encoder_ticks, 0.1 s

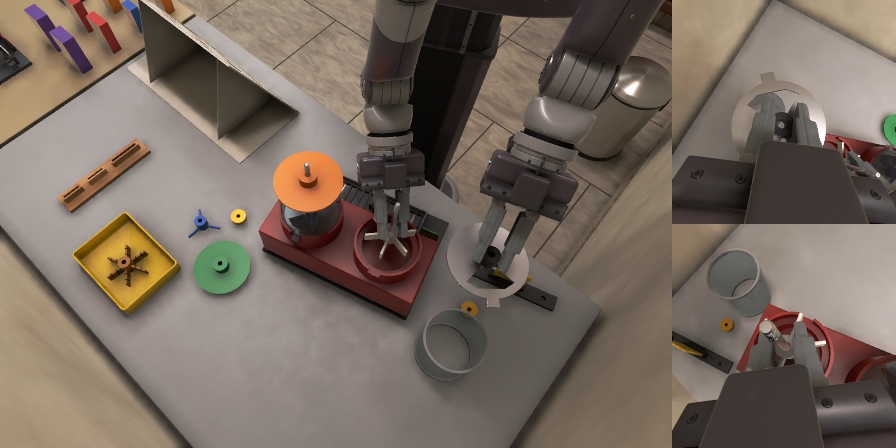R joints -29 43 54 90 6 -52 1, 435 -4 1007, 65 27 -71, 38 -93 0, 22. L joints -8 3 74 86 0 -29 0, 497 125 1132, 70 -10 -70, -14 -99 0, 21. Torso joints 956. Base. Camera 756 -5 1667, -42 -12 -90, -27 96 0
1721,2537,2667,3074,2114,1455,2061,22,1952,2080,2891,3032,2049,1723,2049,21,956,0,0,2048

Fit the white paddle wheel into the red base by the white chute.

1720,2649,2667,2980,2113,1438,2064,12,1952,2079,2891,3032,2048,1722,2050,12,956,0,0,2048
